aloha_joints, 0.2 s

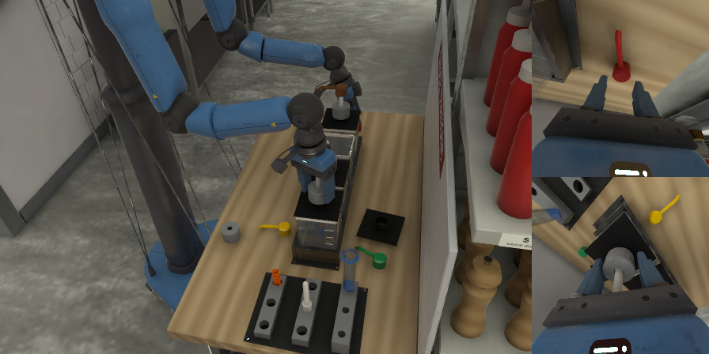R joints 8 7 99 2 -102 -68, 492 -265 188, 8 2 -100, -87 49 -6, 58. L joints 6 4 78 1 -61 -1, 523 258 55, 34 3 -94, -8 100 0, 46. Torso joints 826. Base. Camera 656 -1042 920, -26 71 -65, 96 26 -10
[0.099, 0.062, 1.354, 0.010, -1.064, -0.018, 0.49, 0.135, 0.128, 1.734, 0.032, -1.785, -1.190, 0.62, 0.826, 0.000, 0.000, 0.000]

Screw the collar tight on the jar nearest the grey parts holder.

[0.099, 0.061, 1.356, 0.010, -1.065, -0.018, 0.49, 0.119, 0.169, 1.684, 0.000, -1.847, -1.614, 0.62, 0.826, 0.000, 0.000, 0.000]
